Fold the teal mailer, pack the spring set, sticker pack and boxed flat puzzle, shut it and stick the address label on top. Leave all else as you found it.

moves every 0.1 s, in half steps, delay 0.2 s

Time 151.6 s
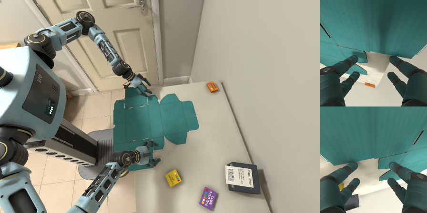C561 R479706293555579528487475596058t519463631i519537631m481537631r481463631e417627218 L465707393559579487487526596058t518537631i519463631m481463631r481537631e388628450

hold
hold
R483478509500484500500 L503470500492496503500
R471456522498464496500t501498501 L510446501483490509500
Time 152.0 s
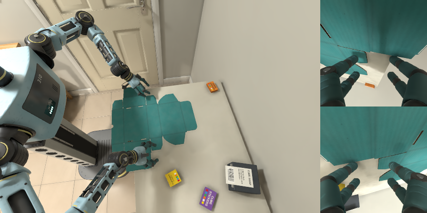C561 R477706293554579528486475596058t519462631i519537631m481537631r481463631e416627217 L463707392559580487487525596058t518537631i519463631m481463631r481537631e386628450

R457454537495440490500 L519442504469480515500
R449472548494424489500t499502500e497470492 L523462505458474521500
R442494556493414488500e513470504 L528484505451470526500
R442502558491410486500e526468513 L533496506447468527500
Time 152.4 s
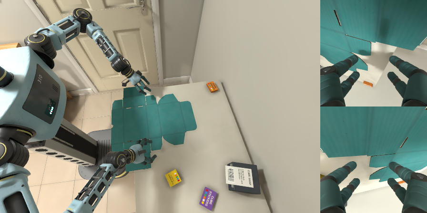C561 R472701297549578538466477591060t520460632i519537631m481537631r481463631e414625215 L465700392556581482479534592058t519537631i519463631m481463631r481537631e385625451

R442504558491410486500e533470520 L533502506447468527500
R442506558490410488500e539480528 L531502505447468527500
R441504560490410488500t500501500e538492530 L530502506450468527500
R440506561490408488500e542500537 L530502506448468526500
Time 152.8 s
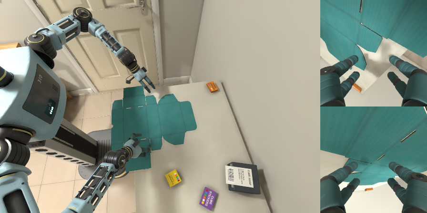C561 R463701307532578554425486564058t519462631i519537631m481537631r481463631e416620217 L470700393548582468457554573058t519537631i519463631m481463631r481537631e386623451

R441504563491406486500 L531504505448468526500
R443506561491408486500 L531506505447466527500
R449514554494420489500 L531504505447468527500
R457528542495438490500 L528504505447468527500
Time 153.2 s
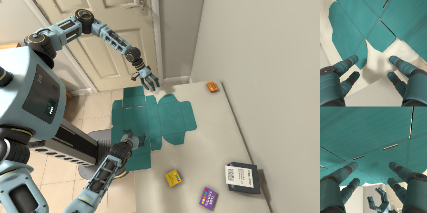C561 R453702317508580560402495520057t519463631i519537631m481537631r481463631e423619222 L475700394543577453438563546058t519537631i519463631m481463631r481537631e389625450

R473540526497462494500 L528504505448468526500
R483544512497480494500 L527506503448466526500
R490534502500494486500 L530506503448466526500
R491520497502498474500 L530506503448466526500
